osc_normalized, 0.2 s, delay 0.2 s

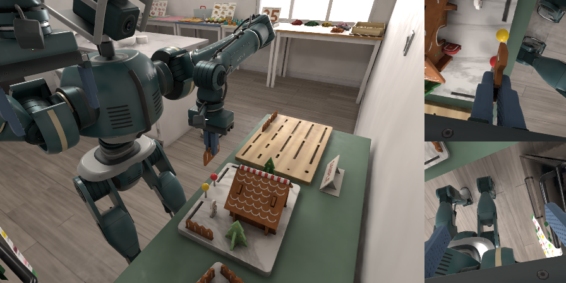R 270 -239 393, 0 0 -100, 0 -100 0, 110. L 346 65 182, 1 1 -100, -99 -17 -1, 6. Base. Camera 700 -355 573, -53 64 -55, 77 64 -1

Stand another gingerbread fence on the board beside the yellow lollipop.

[0.000, 0.000, 0.000, 0.000, 0.000, 0.000, -1.00, 0.017, -0.168, -0.236, 0.000, 0.000, 0.000, 0.99, 0.000, 0.000, 0.000]
